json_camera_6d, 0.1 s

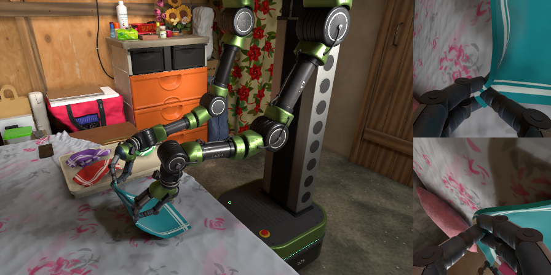R -342 159 1077, -18 86 -48, 60 48 64, 0, tips 0 -5 145, 12 2 147, -12 4 147. L -214 242 892, -71 68 15, 60 48 63, 0, tips 0 6 145, 12 -4 147, -12 -2 147. Base. Camera 1192, 0 -91 -41
{"right": {"position": [-0.342, 0.159, 1.077], "rotation": [-0.779, 0.175, 0.602, 0.601, 0.484, 0.636], "gripper": 0.000, "thumb": [0.000, -0.005, 0.145], "index": [0.012, 0.002, 0.147], "middle": [-0.012, 0.004, 0.147]}, "left": {"position": [-0.214, 0.242, 0.892], "rotation": [-0.360, -0.544, 0.758, 0.602, 0.485, 0.634], "gripper": 0.000, "thumb": [0.000, 0.006, 0.145], "index": [0.012, -0.004, 0.147], "middle": [-0.012, -0.002, 0.147]}, "base": [0.000, 0.000, 0.000]}

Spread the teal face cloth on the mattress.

{"right": {"position": [-0.365, 0.168, 1.065], "rotation": [-0.777, 0.174, 0.604, 0.602, 0.483, 0.635], "gripper": 0.000, "thumb": [0.000, 0.023, 0.127], "index": [0.012, -0.021, 0.134], "middle": [-0.012, -0.020, 0.134]}, "left": {"position": [-0.237, 0.251, 0.879], "rotation": [-0.361, -0.543, 0.758, 0.603, 0.484, 0.634], "gripper": 0.000, "thumb": [0.000, -0.021, 0.128], "index": [0.012, 0.020, 0.134], "middle": [-0.012, 0.021, 0.133]}, "base": [0.000, 0.000, 0.000]}
